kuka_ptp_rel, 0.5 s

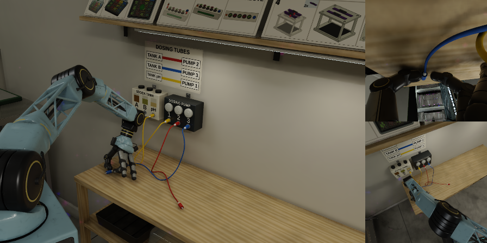R joints -54 76 -27 57 -143 -87 -73, 558 530 829, -53 -19 -83, 16 -98 12, 18, tips 0 -22 157, 30 124 157, 0 20 160, -30 124 157. Torso joints 585. Base. Camera -17 -726 1632, 57 73 -37, 80 -60 5

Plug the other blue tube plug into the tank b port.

GRIP(4.3)
SET_thumb({thumb_x 0.0, thumb_y 4.9, thumb_z -0.1})
SET_middle({middle_x 0.0, middle_y -7.4, middle_z 0.0})
